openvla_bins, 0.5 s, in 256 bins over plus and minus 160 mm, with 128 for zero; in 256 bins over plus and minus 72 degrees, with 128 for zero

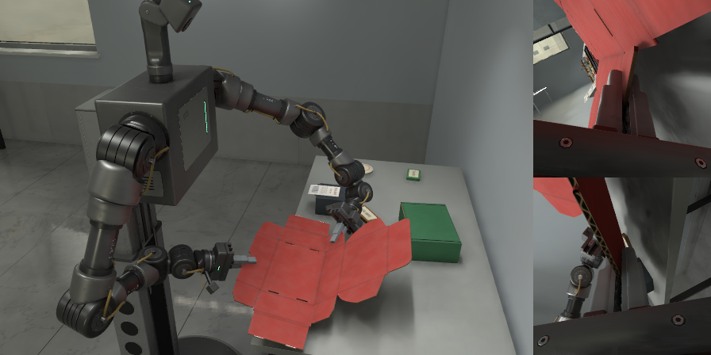R -45 250 1369, 91 8 40, -29 81 51, 3. L 219 202 1481, -47 70 -53, 64 69 34, 3. Base. Camera 935, -2 -89 -46

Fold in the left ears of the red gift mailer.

136 138 132 130 123 137 0 123 131 130 118 169 87 0 128 128 128
